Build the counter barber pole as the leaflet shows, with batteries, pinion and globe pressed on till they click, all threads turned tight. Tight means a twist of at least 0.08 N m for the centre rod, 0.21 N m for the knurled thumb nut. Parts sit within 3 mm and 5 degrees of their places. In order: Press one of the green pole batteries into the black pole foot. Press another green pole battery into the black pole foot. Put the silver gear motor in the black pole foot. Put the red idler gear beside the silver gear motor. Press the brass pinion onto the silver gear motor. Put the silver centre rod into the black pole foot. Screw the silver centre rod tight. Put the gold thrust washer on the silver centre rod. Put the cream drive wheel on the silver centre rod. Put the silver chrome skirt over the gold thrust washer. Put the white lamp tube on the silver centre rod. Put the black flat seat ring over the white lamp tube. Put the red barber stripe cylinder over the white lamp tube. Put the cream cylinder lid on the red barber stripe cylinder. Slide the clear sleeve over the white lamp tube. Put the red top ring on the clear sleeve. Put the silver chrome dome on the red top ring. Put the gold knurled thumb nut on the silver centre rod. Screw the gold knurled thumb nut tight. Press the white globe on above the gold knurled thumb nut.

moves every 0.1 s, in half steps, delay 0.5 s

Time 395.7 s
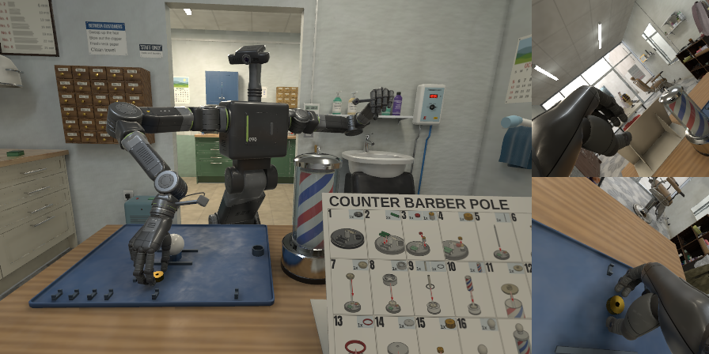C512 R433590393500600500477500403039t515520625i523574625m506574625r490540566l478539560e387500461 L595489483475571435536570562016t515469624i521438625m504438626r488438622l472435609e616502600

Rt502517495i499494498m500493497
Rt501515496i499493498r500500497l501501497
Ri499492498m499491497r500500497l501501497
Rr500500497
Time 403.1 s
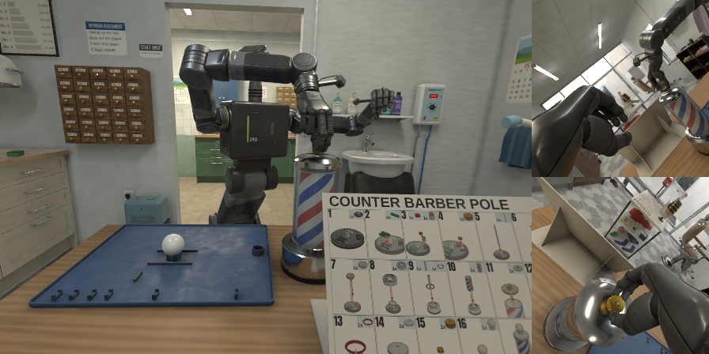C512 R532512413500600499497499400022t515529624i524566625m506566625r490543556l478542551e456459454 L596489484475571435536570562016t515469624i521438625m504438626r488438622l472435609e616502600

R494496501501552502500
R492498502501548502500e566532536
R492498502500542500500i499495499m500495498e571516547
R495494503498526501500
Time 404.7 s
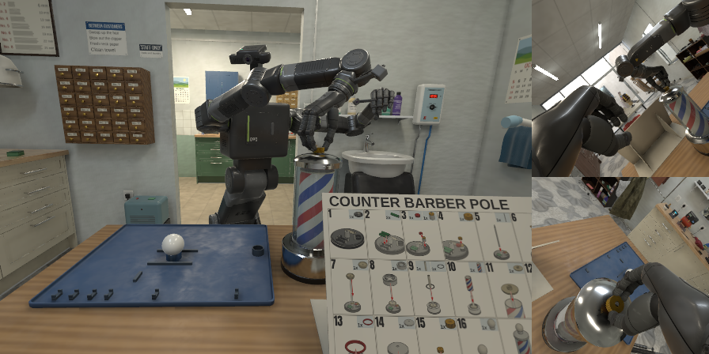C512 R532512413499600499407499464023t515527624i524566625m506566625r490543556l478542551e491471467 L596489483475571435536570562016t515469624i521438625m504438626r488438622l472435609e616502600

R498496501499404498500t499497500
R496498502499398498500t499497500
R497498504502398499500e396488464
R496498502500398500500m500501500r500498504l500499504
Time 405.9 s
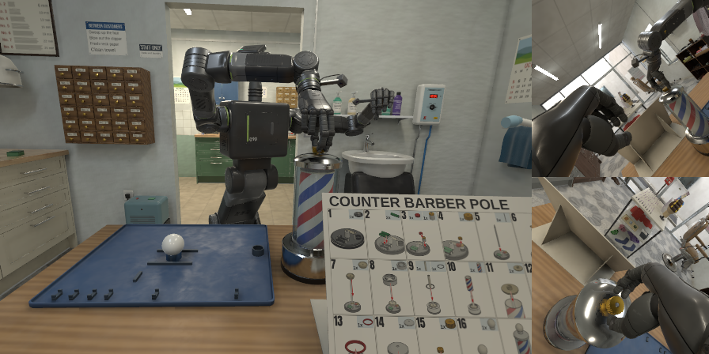C512 R532512412499600500531500405035t515521625i524572626m506572625r490540562l479540556e445464450 L596489483475571435536570562016t515469624i521438625m504438626r488438622l472435609e616502600

R497498499500480500500t501504499i500497499m500499500
R496500502500498500500t501510497i499495499m500498499r500500498l500500498
R496500502500514500500t501515496i499493498m500496498r500500497
R496498502502530499500t500515496m500495498l501500497e506476508
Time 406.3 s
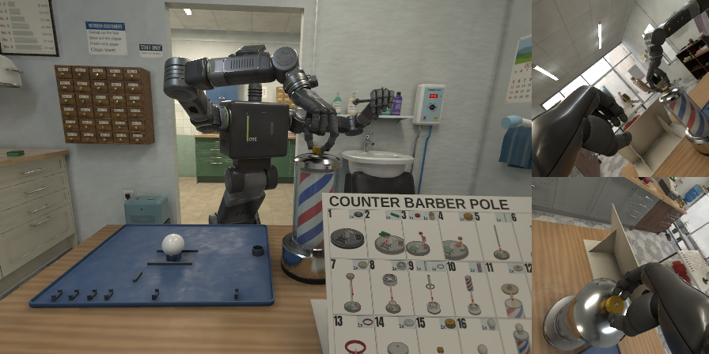C512 R532512412500600499578500437026t515526625i524566626m506567625r490540566l479539559e436472446 L596489483475571435536570562016t515469624i521438625m504438626r488438622l472435609e616502600

R498498501500556500500i499491498m499494498r500500497l501501497
R498498501500588500500r500500497
R497498499500610500500t503514496i498492498l500500498
R497498499500620500500m500494498r500500497l500500498
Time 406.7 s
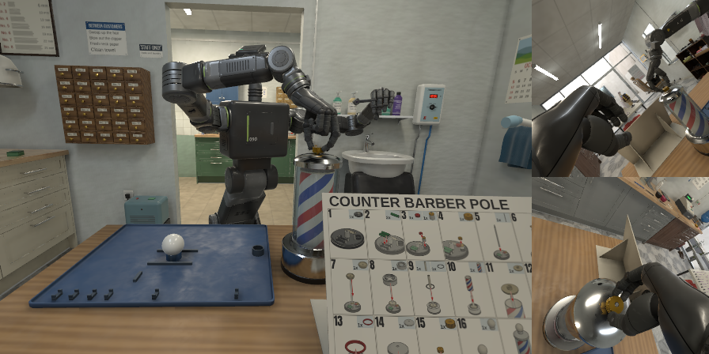C512 R532512412500600499581500441023t515528624i524565626m506565625r490540564l479539558e436473446 L596489483475571435536570562016t515469624i521438625m504438626r488438622l472435609e616502600

R497498499500622500500
R497498499498624501500r500501497l500501498
R497498499498624501500
R497498499501624502500
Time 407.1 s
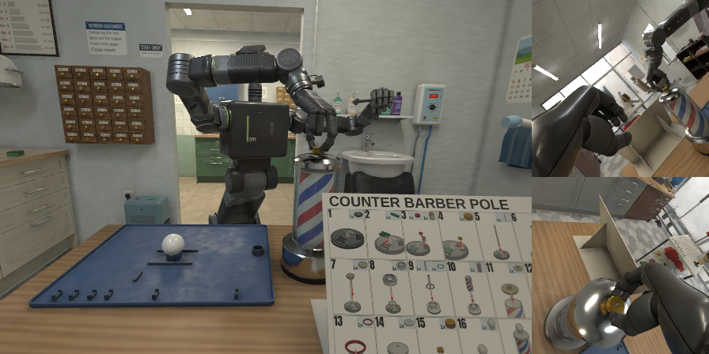C512 R532512412500600500535501406022t514528624i524564626m506565625r490540560l479540555e442465449 L596489484475571435536570562016t515469624i521438625m504438626r488438622l472435609e616502600

R496498502500608500500r499501499l500501498
R496498502500582500500
R496498502500556500500
R496498500502546499500r500501499
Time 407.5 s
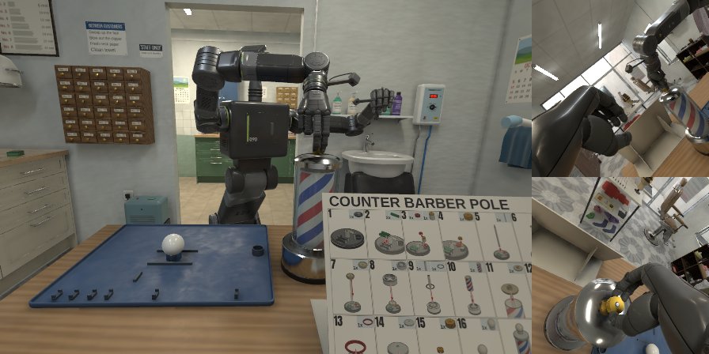C512 R532512412500600500466500406022t514527624i524564626m506565625r491541558l479541553e462462454 L596489484475571435536570562016t515469624i521438625m504438626r488438622l472435609e616502600

R496500500501542502500
R496500500501542502500e571528547
R496498502500530500500
hold
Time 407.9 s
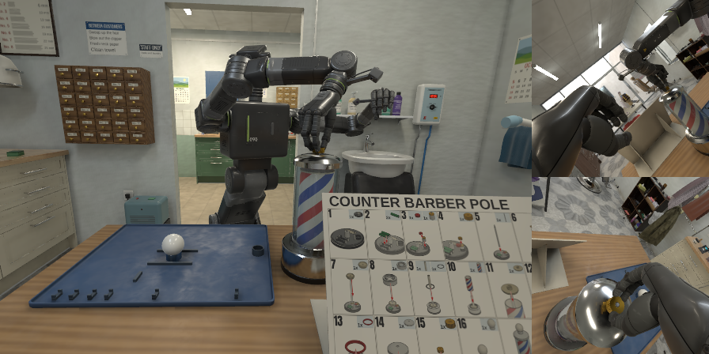C512 R532512412500600500418500443022t514527624i524564626m506565625r490542557l478542551e480467460 L596489483475571435536570562016t515469624i521438625m504438626r488438622l472435609e616502599

R496498500
hold
hold
hold
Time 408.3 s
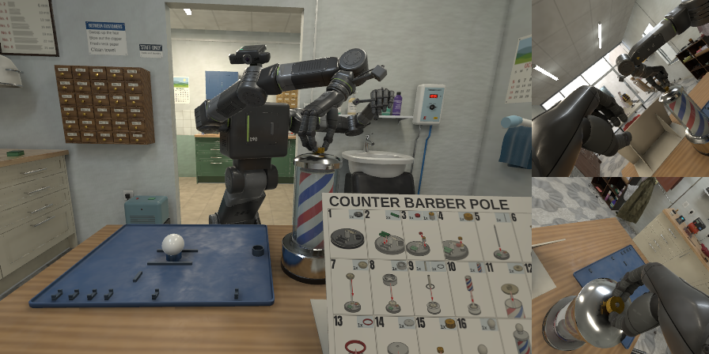C512 R532512412500600501407500464022t514528624i524564626m506565625r490542556l478542551e491472467 L596489484475571434536570562016t515469624i521438625m504438626r488438622l472435609e616501600

R496498500498494501500t502509498i499495499m500497499
R496498500497488499500t500501500i500499500m500499500
R494498501499474498500t500499500i500501500m500501500
R494498501500460500500t500499500i500501500m500502500e443470468
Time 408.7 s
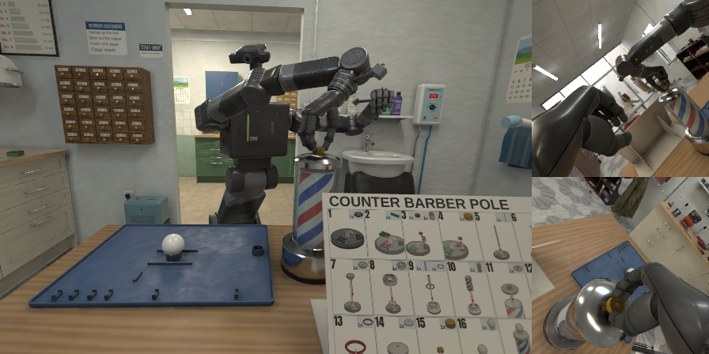C512 R532512412500600501407500464022t514527624i524564626m506565625r490542556l478542551e492472467 L596489484475571435536570562016t515469624i521438625m504438626r488438622l472435609e616501600

R496498500500436500500t500499500i500502500m500503500
R498498501500414500500t499498500i500503500m500503500
R496496502502400499500t500496500i500507500m500505500r500499502l500499502e394464460
R496496505502396499500t500496500i500505500r500499504l500499503
R495496503501398497500t501498500l501497504
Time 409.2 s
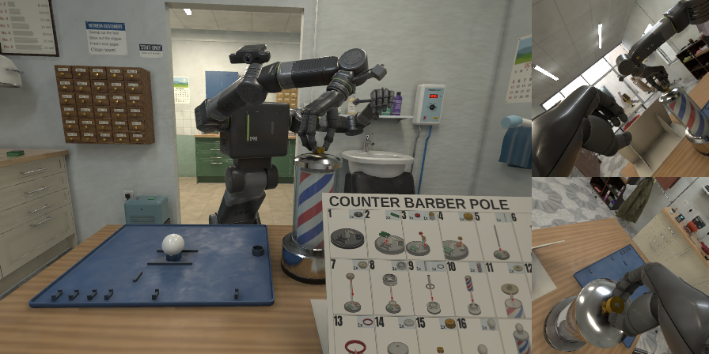C512 R531512412500600500413500450026t514525624i524565626m506566625r490542556l478542551e484467463 L596489484475571435536570562016t515469624i521438625m504438626r488438622l472435609e616501600

R496498502499398498500t501500500r500499506l501499505
R498498501500398500500
R498498501500398500500r500499504l500500503
R497498499502398499500r500500502
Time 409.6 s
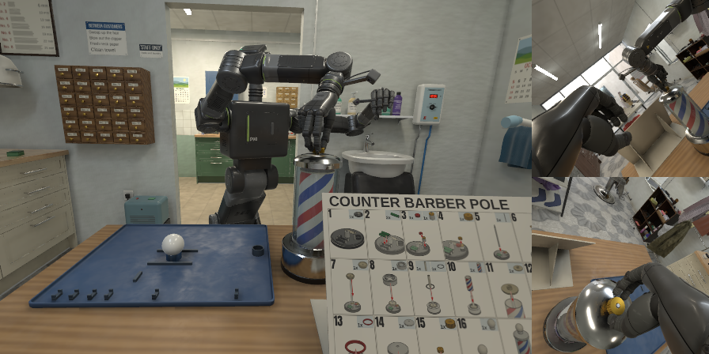C512 R532512412500600500456500410035t514521624i524571626m506571625r490541558l478541552e466461456 L596489484475571435536570562016t515469624i521438625m504438626r488438622l472435609e616502600

R496500500502400499500t500503500i500495500m500498500r500500502l500500502
R496500500501408497500t500505500i500493500m500495500
R497498499501420497500t500505500i500493499
R497498499501444497500t500505500i500494499m500495500
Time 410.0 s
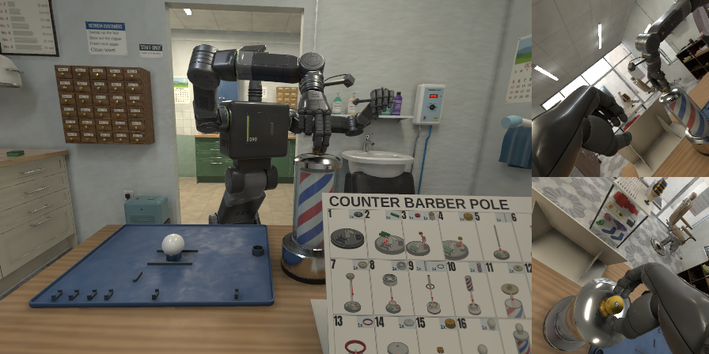C512 R532512412499600500522500402036t515521624i524572626m506572625r490540564l479539557e447462451 L596489483475571435536570562016t515469624i521438625m504438626r488438622l472435609e616502600

R498500501500466500500t500504500i500498499m500495500
R496500500500488500500t500501500m500498500
R496498500500504500500t500506498i499497499m500499499
R496498500502522499500t500510497i499494499m500497498r500500497l500500497
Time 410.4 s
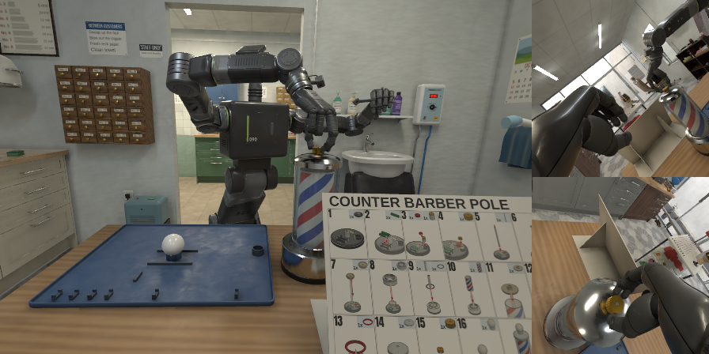C512 R531512412500600500574500432027t515525624i524567626m506568625r490540566l478539559e436470447 L596489483475571435536570562016t515469624i521438625m504438626r488438622l472435609e616502600

R496498502500540500500t500510497l501500497
R498498501500568500500i499494499r500500497
R498498501500596500500m500496499r500500497l501501498
R498498501500614500500t502509498l501500498
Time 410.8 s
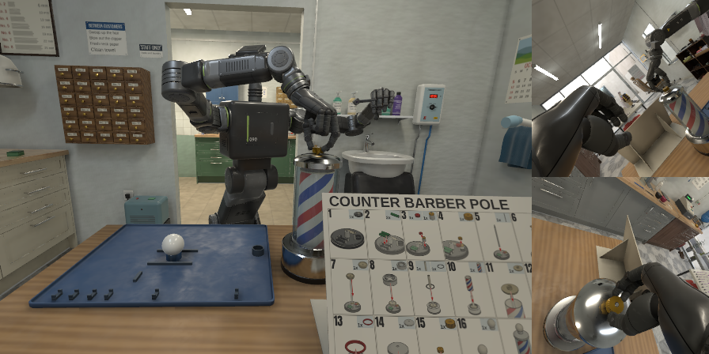C512 R532512412500600500583500444025t515526625i524566625m506565625r490540566l479539559e435472446 L596489483475571435536570562016t515469624i521438625m504438626r488438622l472435609e616502600

R497498499500622500500t502510498i499494498r500500497l500500498
R497498499498624501500t503511497i499493498m500495498r500500497l500500498
R496498500498624501500t503513497l500500498
R496498500500624500500t503514496i498493498m500495498r500501497l500501498
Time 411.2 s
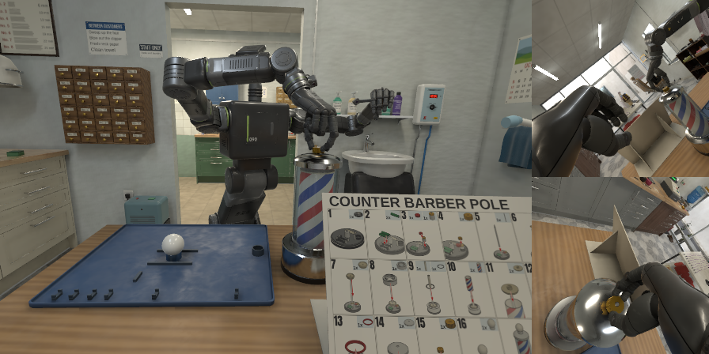C512 R532512412500600500561500421023t514527624i524565626m506565625r490540563l479539556e440467448 L596489483475571435536570562016t515469624i521438625m504438626r488438622l472435609e616502600

R496498500500622500500l500501498
R496498502501598502500
R496498502501572502500r499501499l500501499
R496498500500554500500t503512498i499494499m500496499
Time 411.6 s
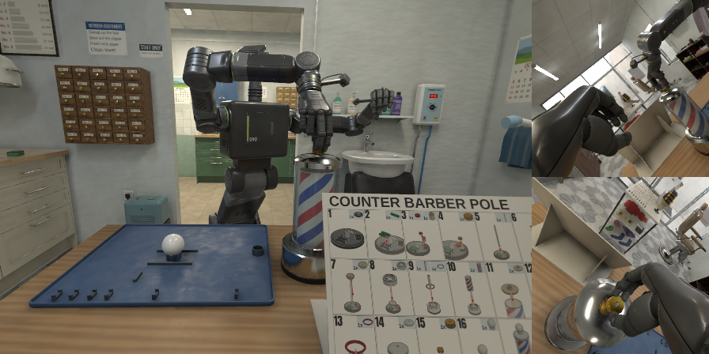C512 R532512412501600500478500403022t514527624i524564625m506565625r490540559l479540553e459462453 L596489484475571435536570562016t515469624i521438625m504438626r488438622l472435609e616502600

R496498500500548500500t502510498i499495499m500497499r499502499
R494500501501548502500e573530546
R496498502500536500500
Rt503512497
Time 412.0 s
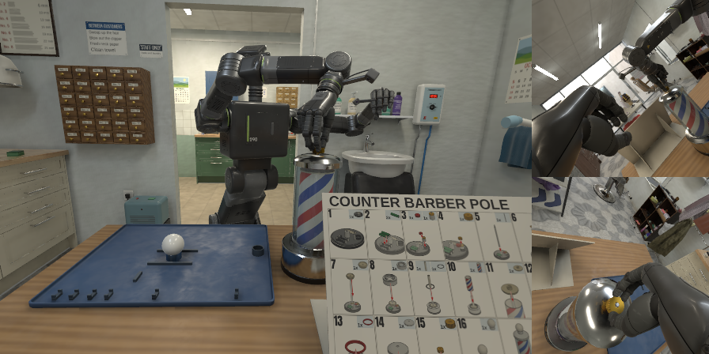C512 R532512412500600500423500437022t514527624i524564625m506565625r490541557l478541551e478466459 L596489483475571435536570562016t515469624i521438625m504438626r488438622l472435609e616502599

Rt503511498
Rt503510498
hold
R496498500500498500500t502507498i500497499m500498499
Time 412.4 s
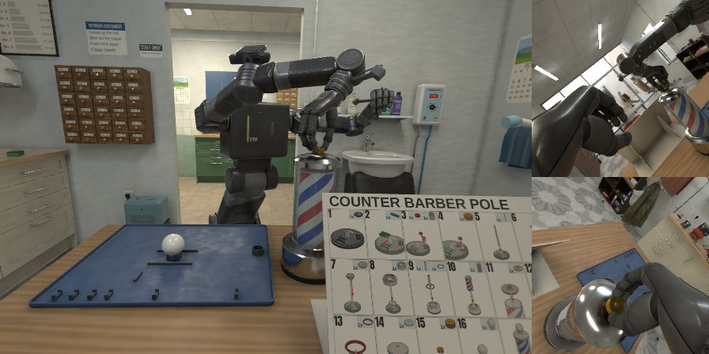C512 R532512412500600500407500462023t514527624i524564626m506565625r490543556l478542551e490471466 L596489484475571435536570562016t515469624i521438625m504438626r488438622l472435609e616502600

R496500500503494501500t500502500i500499500m500499500
R496500500503486501500t500499500i500501500m500501500
R496500500502472499500t500499500i500502500m500502500
R496500502500454500500t500498500i500503500m500503500e437470465
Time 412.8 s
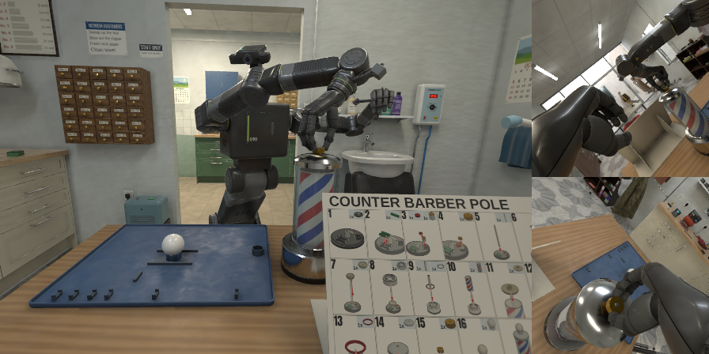C512 R532512412500600500407500464023t515527624i524564626m506565625r490543556l478542551e490472466 L596489483475571435536570562016t515469624i521438625m504438626r488438622l472435609e616502600

R496498500500430500500t500498500i500503500m500503500
R498496501499412498500t500496500i500506500m500505500r500499502l500499501
R496494502499400498500r501497503l500499503
R497498504502398499500r500498506l500499503e393482463
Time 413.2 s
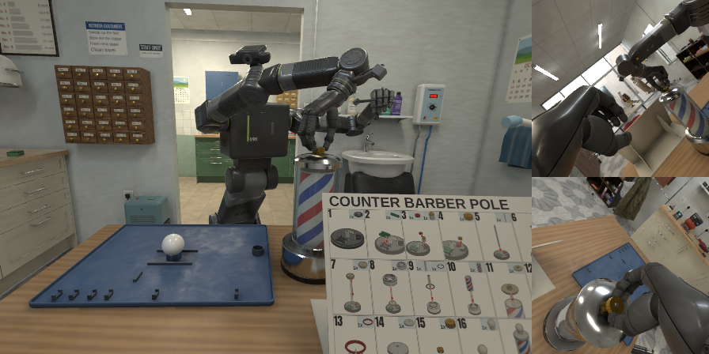C512 R532512412500600501409500459025t515525625i524565626m506566625r490543556l478542551e487469464 L596489484475571435536570562016t515469624i521438625m504438626r488438622l472435609e616502600

R497498504502398499500t501500500i500501500r500499504l501499506
R498500501502398499500t500501500
R498498501499398498500t500501500r500500502l500500503
R496498502499396498500r500500502l500500502
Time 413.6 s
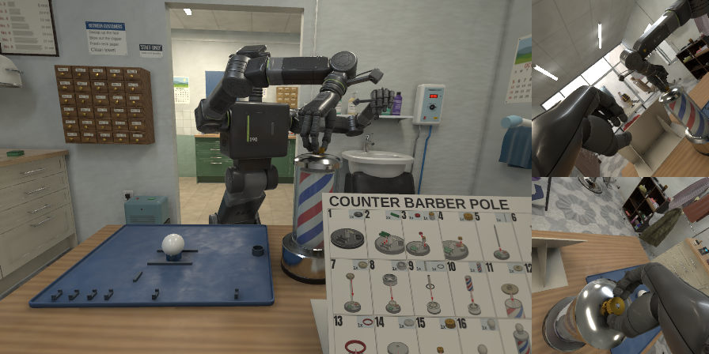C512 R532512412499600500438500422033t515522625i524570626m506570625r490542557l478541552e470462457 L596489483475571435536570562016t515469624i521438625m504438626r488438622l472435609e616502600

R496498502500398500500r500500502
R496498500502400499500t500504500i500495500m500497501r500500503l501499502
R497500499502410499500t500506500i500494500m500491501l501499501
R497500499501424497500i500494500m500495500
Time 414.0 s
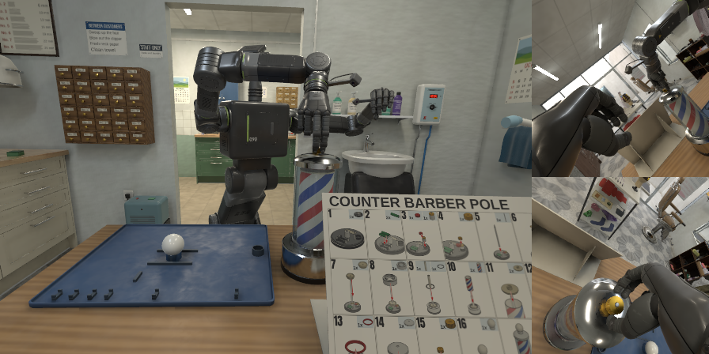C512 R532512412499600500500500400036t515521625i524572626m506572625r490540562l479540558e451463451 L596489483475571434536570562016t515469624i521438625m504438626r488438622l472435609e616502600

R497500499501448497500t500505500i500494500m500494500
R497498499500472500500t500502499i500498499m500498499
R496498500500492500500t500508498i499497499m500496498r500500499l500500498
R496498502500506500500t500511497i499495498m500495498r500500497
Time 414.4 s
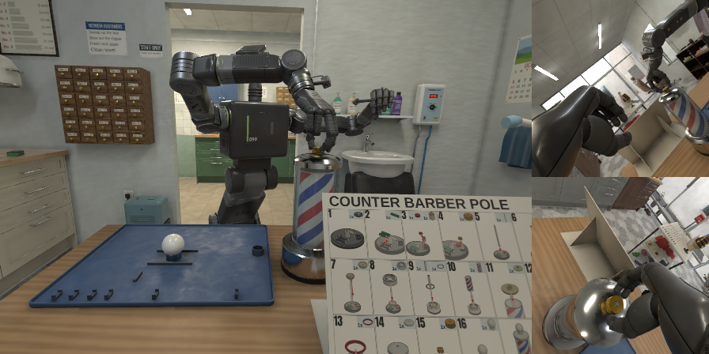C512 R531512412499600500567500426029t515525625i524569626m506569626r490540565l479539560e438469447 L596489483475571435536570562016t515469624i521438625m504438626r488438622l472435609e616502600

R496498502502524499500l501500497
R496498502500546500500r500500497
R496498502500576500500r500500497l501501497
R498498501500600500500
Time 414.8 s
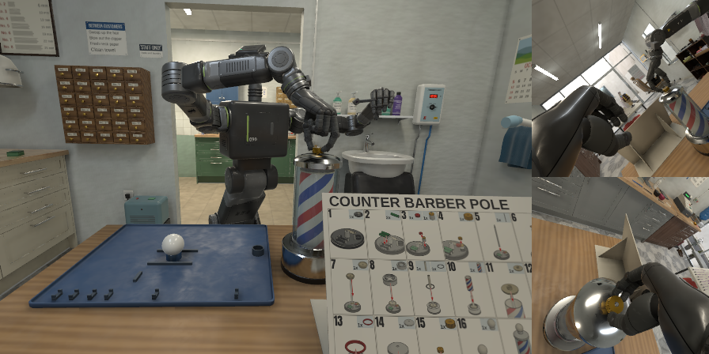C512 R532512412499600499583500444024t516526624i524566625m506565625r490540566l479539560e436473446 L596489483475571435536570562016t515469624i521438625m504438626r488438622l472435609e616502600

R498498501500616500500r500500497l500500498
R497498499500622500500t502511498m500494498r500501497l500500498e599460530
R497498499498624501500t502512497i499494499l500500498
R497498499498624501500t502514497m500493498r500501498l500501498
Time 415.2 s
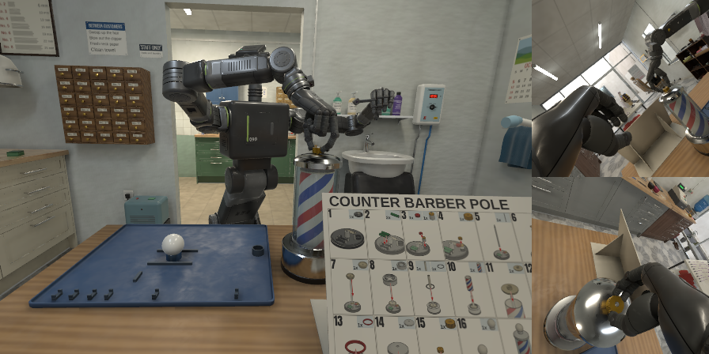C512 R532512412500600500570500429023t515527624i524565625m506565625r490540562l479539557e438469447 L596489483475571435536570562016t515469624i521438625m504438626r488438622l472435609e616502600

R497498499499624503500t502515496r500501498l500501498
R496498500501616502500
R496498502500592500500t503515496r500501499l500501499
R496498502500566500500
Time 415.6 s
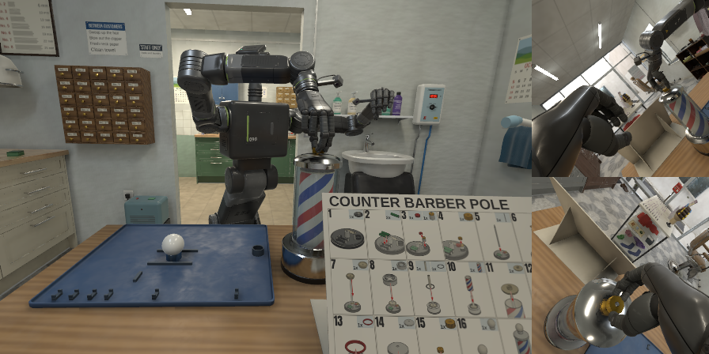C512 R532512412500600501493501400023t514527624i524565625m506564625r490541559l479540553e454462452 L596489484475571435536570562016t515469624i521438625m504438626r488438622l472435609e616502600

R496498500500550500500
R496500500502546499500t504515496m499493497r499501499
R496500500501546502500e573530546
R496498500500534500500
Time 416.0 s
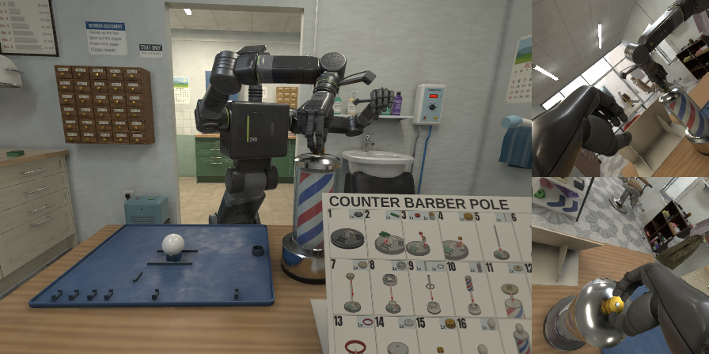C512 R532512412500600500428500430022t514527624i524564625m507564626r490542557l478541552e476466458 L596489484475571435536570562016t515469624i521438625m504438626r488438622l472435609e616502599

R498496501e538506530
hold
hold
R496496500500500500500
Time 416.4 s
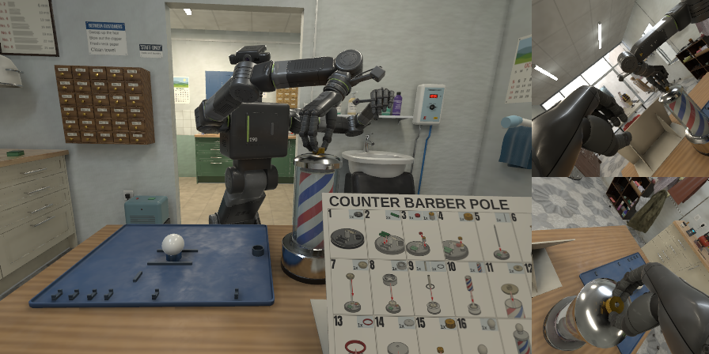C512 R531512412500600501410500456022t515527624i524564625m506564625r490542556l478541551e487471464 L596489484475571435536570562016t515469624i521438625m504438626r488438622l472435609e616502599

hold
hold
R496498500500494500500t502510498i499496499m500496499
R496498500500488500500t501503500i500499500m500499500
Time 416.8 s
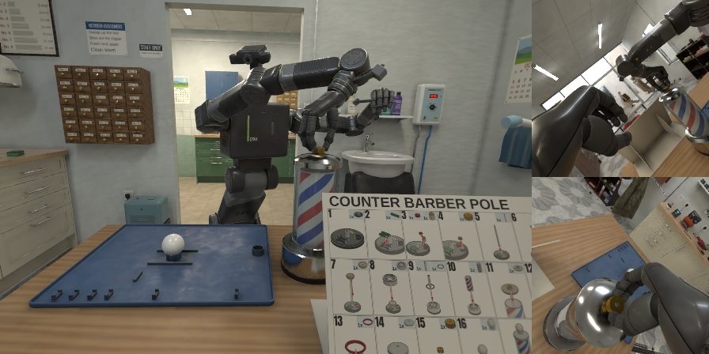C512 R532512412500600500407500464022t515527624i524565626m506564625r490543556l478541551e491472467 L596489484475571435536570562016t515469624i521438625m504438626r488438622l472435609e616502599

R496498500502474499500t500499500i500501500m500501500e459476476
R496500500502460499500t500499500i500502500m500501500e441478463
R496498500501434497500t500498500i500502500m500502500
R498498501499414498500t499498500i500503500m500503500
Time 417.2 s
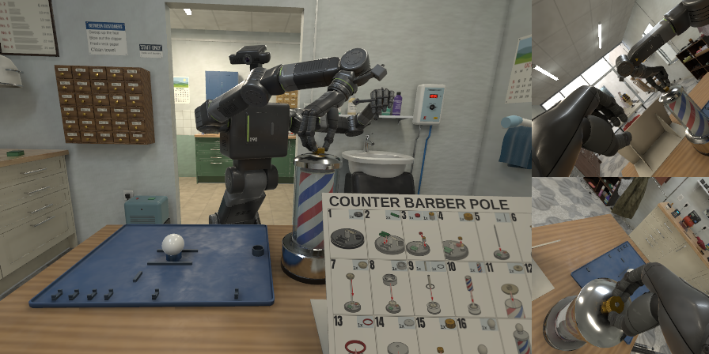C512 R532512412499600500407499463022t515527624i524565626m506564625r490543556l478541551e491472467 L596489484475571435536570562016t515469624i521438625m504438626r488438622l472435609e616502599

R497496504499400498500t499495500i500506500m500507500r500499502l500500502e394462460
R496498505500398500500r500499504
R496496502500398500500t500498500i500503500l501498505
R498496501502398499500t500501500m501501500r500499506l500499503
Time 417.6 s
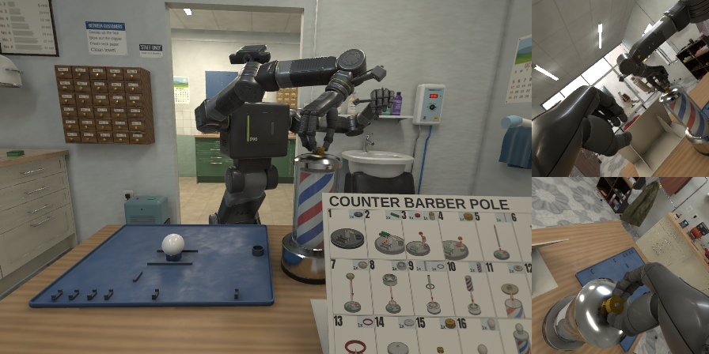C512 R532512412499600501419500441027t515524625i524567626m506566626r490543556l478541551e481467461 L596490483475571435536570562016t515469624i521438625m504438626r488438622l472435609e616502599

R498498501502398499500l501497504
R496498502502398499500r500499505l501499503
R496500502499398498500r500500502
R496500502501398497500t500504500i500496500m500496500r500500502l500501502
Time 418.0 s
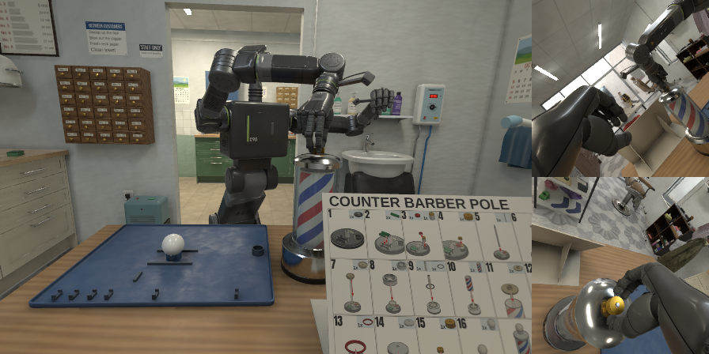C512 R531512412499600500464500407037t515520625i524572626m506572626r490541559l478541553e461461454 L596489484475571434536570562016t515469624i521438625m504438626r488438622l472435609e616502600

R497500499501408497500t500506500i500494500m500494500
R497498499502422499500t500506500i500494500m500494500l500500501
R497498499500444500500t500506500i500494500m500494500
R498498501500466500500t500502499i499498499m500499499
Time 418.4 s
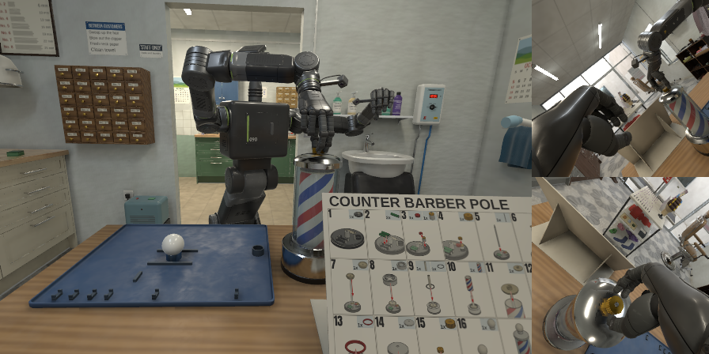C512 R532512412499600500530500405036t515521625i524572626m507572626r490540565l479538558e444464449 L596489483475571435536570562016t515469624i521438625m504438626r488438622l472435609e616502600

Rt500507498i499496499m500497498r500500499l501500499
R496500502502502499500t500513496i499494498m500495497r500500497l501500497
R496498500502522499500t500515496i499493498m500494498
R496498500500540500500r500500497l501500497
